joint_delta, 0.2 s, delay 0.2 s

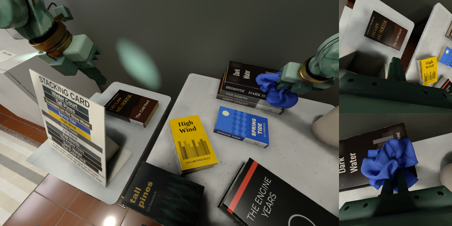R joints 112 57 -96 102 90 -85 87, 649 -329 864, 50 -11 -86, -22 -98 0, 11. L joints 132 66 -99 124 124 -91 84, 505 249 944, 30 -20 -93, -4 -98 20, 0. Torso joints 167. Base. Head 9 52. Camera 222 11 1191, 61 9 -78, 15 -99 0

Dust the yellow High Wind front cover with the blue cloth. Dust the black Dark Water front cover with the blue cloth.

R497350498449510453608495 L500500500499500500499500 B500500500
